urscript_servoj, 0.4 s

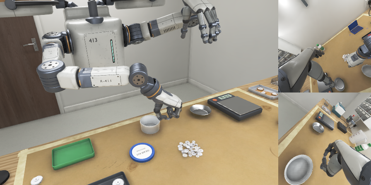R joints 77 9 -86 77 86 -53 -15, 445 132 62, 0 0 -100, 18 98 0, 1, tips 18 34 106, 19 56 108, 6 45 65, -10 42 58, -22 41 52. L joints 116 61 -74 106 87 -97 44, 435 233 344, 0 0 -100, -100 0 0, 96, tips 15 12 123, 21 -106 124, 4 -106 125, -13 -107 122, -28 -104 102. Torso joints 623. Camera 926 -177 444, -84 35 -42, 41 91 -6
servoj([1.3499, 0.1549, -1.5013, 1.3427, 1.5054, -0.9232, -0.2644]) # right
rq_move(252) # right
set_thumb([0.018, 0.034, 0.106]) # right
set_index([0.019, 0.056, 0.108]) # right
set_middle([0.006, 0.045, 0.065]) # right
set_ring([-0.010, 0.042, 0.058]) # right
set_little([-0.022, 0.041, 0.052]) # right
servoj([2.0245, 1.0694, -1.2939, 1.8487, 1.5118, -1.6989, 0.7644]) # left
rq_move(0) # left
set_thumb([0.015, 0.012, 0.123]) # left
set_index([0.021, -0.106, 0.124]) # left
set_middle([0.004, -0.106, 0.125]) # left
set_ring([-0.013, -0.107, 0.122]) # left
set_little([-0.028, -0.104, 0.102]) # left
set_torso([0.623])

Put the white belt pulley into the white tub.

servoj([1.3523, 0.3522, -1.5599, 1.7038, 1.3860, -0.8949, -0.0488]) # right
rq_move(255) # right
set_thumb([0.018, 0.038, 0.104]) # right
set_index([0.020, 0.053, 0.106]) # right
set_middle([0.006, 0.044, 0.065]) # right
set_ring([-0.010, 0.041, 0.058]) # right
set_little([-0.021, 0.041, 0.053]) # right
servoj([2.0227, 1.0713, -1.2946, 1.8518, 1.5105, -1.6971, 0.7653]) # left
set_torso([0.624])
